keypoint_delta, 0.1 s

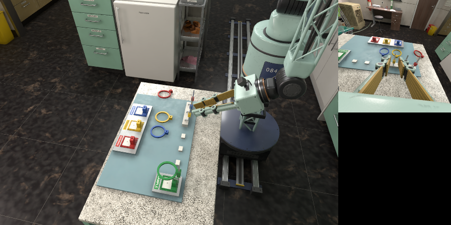R 122 674 657, -82 54 17, 21 0 98, 30. Base. Camera 788, 0 73 69, 100 0 0

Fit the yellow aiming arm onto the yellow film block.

R490512502500500500500500500 B500500500
